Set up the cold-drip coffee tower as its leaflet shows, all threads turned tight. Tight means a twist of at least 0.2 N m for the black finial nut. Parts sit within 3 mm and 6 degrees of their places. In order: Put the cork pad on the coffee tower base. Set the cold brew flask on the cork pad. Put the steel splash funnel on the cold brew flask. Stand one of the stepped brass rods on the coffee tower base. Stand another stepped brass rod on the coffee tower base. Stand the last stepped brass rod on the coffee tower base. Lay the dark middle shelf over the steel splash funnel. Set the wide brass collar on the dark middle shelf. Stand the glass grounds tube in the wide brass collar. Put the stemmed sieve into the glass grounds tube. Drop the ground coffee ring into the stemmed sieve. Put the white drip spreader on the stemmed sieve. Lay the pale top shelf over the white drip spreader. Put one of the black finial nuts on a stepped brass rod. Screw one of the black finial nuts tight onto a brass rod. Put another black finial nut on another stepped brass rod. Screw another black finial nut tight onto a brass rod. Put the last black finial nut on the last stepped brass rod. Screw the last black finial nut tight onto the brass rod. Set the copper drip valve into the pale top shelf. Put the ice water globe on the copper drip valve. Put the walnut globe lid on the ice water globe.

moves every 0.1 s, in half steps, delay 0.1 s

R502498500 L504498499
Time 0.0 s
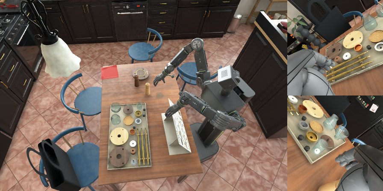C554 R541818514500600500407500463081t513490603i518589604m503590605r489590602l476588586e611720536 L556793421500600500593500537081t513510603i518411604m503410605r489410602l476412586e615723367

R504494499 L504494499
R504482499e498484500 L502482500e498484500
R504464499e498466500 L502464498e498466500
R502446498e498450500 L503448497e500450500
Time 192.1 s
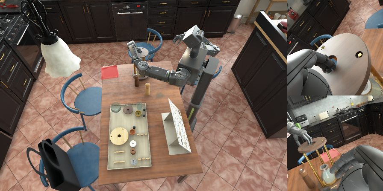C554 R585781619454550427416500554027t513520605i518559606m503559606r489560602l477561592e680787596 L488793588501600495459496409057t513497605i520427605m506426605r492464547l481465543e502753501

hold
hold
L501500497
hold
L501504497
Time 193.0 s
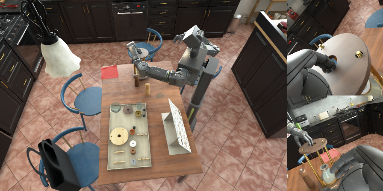C554 R585780619454550427416500554027t513520605i518559606m503559606r489560602l477561592e680787596 L488795588501600495459496409057t513497605i520427605m506426605r492464547l481465543e502754501

hold
hold
L503498497
hold
L502500495
L502502495
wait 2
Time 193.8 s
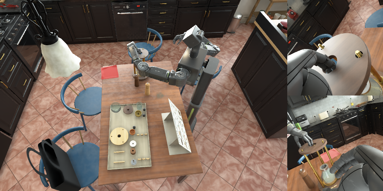C554 R585780619454550427416500554027t513520605i518559606m503559606r489560602l477561592e680787596 L488796588501600495459496409057t513497605i520427605m506426605r492464547l481465543e502755501

L501498497
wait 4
L502500499
L502502499
L503504497
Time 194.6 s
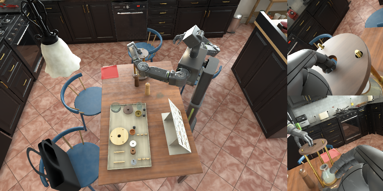C554 R585780619454550427416500554027t513520605i518559606m503559606r489560602l477561592e680787596 L488796588501600495459496409057t513497605i520427605m506426605r492464547l481465543e502755501

L503504497
hold
hold
hold
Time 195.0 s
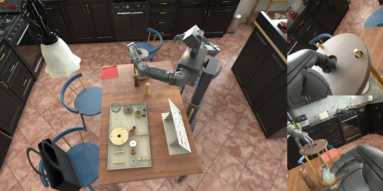C554 R585780619454550427416500554027t513520605i518559606m503559606r489560602l477561592e680787596 L488797588501600495459496409057t513497605i520427605m506426605r492464547l481465543e502756501

L501518497
L502538495502500499500
L502554495504500498500
L502560495e503530497
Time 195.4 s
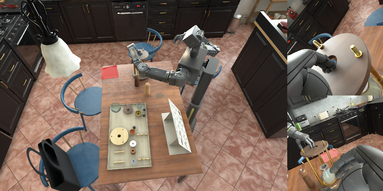C554 R585780619454550427416500554027t513520605i518559606m503559606r489560602l477561592e680787596 L488801588501600495459496409057t513497605i520427605m506426605r492464547l481465543e502757501

L500562496504500500500
L502562495
L502562495504500500500
L503560497
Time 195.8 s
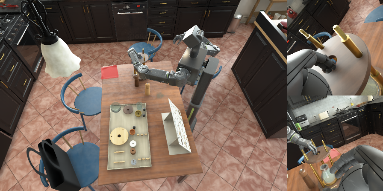C554 R585780619454550427416500554027t513520605i518559606m503559606r489560602l477561592e681787596 L488812588501600497459498409057t513497605i520427605m506426605r492464547l481465543e503763500

L503562497504500500500
L503560497
L502556495504500500500
L502550495
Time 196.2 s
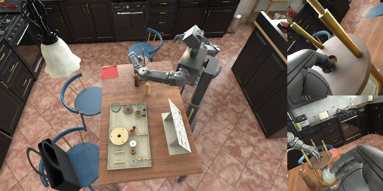C554 R585780619454550427416500554027t513520605i518559606m503559606r489560602l477561592e681787596 L488824588501600499459500409057t513497605i519427605m506426605r492464547l481465543e504769500

L502540495503500501500
L501528497
L501516497
hold
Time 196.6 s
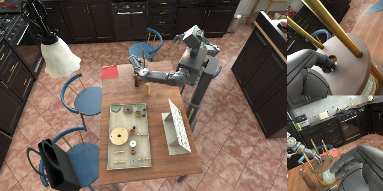C554 R585780619454550427416500554027t513520605i518559606m503559606r489560602l477561592e681787596 L488831588501600500459500409057t513497605i519427605m506426605r492464547l481465543e506774501

hold
Lt501474497i500513499m499512499
Lt500491500i500505500m500504500
Lt500501500i500499500m500499500
Lt500501500i500499500m500499500
Lt500501500i500498500m500498500
Lt500501500i500498500m500498500
Lt500505500i500494500m500494500r500501501l500500501
Lt500507500i500492500m500492500r500502503
